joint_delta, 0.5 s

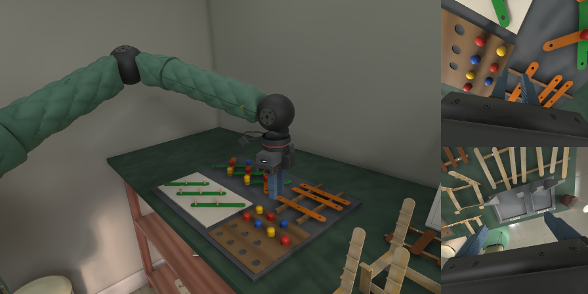R joints -19 123 23 104 120 -83 25, 679 -511 254, 0 0 -100, 0 -100 0, 110. L joints 112 27 -113 103 -73 74 -3, 745 10 66, 0 0 -100, 96 29 0, 25. Torso joints 460. Base. Camera 309 -446 422, 49 80 -34, 83 -55 -9

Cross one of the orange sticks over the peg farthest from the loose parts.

R502500500501501499501500 L464452513427493500349500 B500500500
